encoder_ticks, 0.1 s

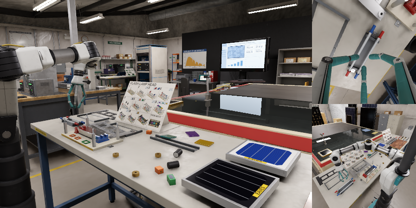R joints 101 -15 -105 62 -63 85 64, 397 267 114, -20 -4 -98, -97 -14 20, 32, tips 0 -22 200, 19 11 199, -20 11 199. Torso joints 380. Base. Camera -7 -1174 374, 59 79 -18, 80 -60 -2
3202,1875,854,2749,1335,3016,2777,32,0,-22,200,19,11,199,-20,11,199,380,0,0,2048

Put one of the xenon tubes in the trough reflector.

3183,1859,846,2730,1326,3001,2765,32,0,-22,200,20,12,199,-19,11,199,380,0,0,2048
